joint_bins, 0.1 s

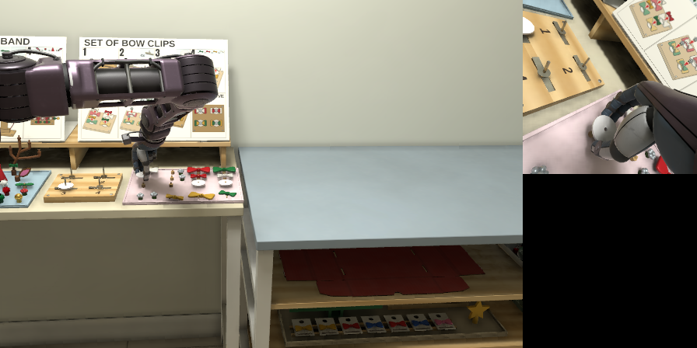R joints 92 51 -122 103 77 -24 10, 494 -141 46, 0 0 -100, 65 76 -1, 32, tips 13 16 104, 20 60 106, 6 61 105, -8 35 51, -18 34 46. Torso joints 614. Base. Camera -618 -817 578, 88 28 -38, 31 -95 3

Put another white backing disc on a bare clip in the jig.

127 124 132 132 115 124 145 54 128 128 128 128 128 128 128 128 128 128 128 128 128 128 128 128 128 128 128
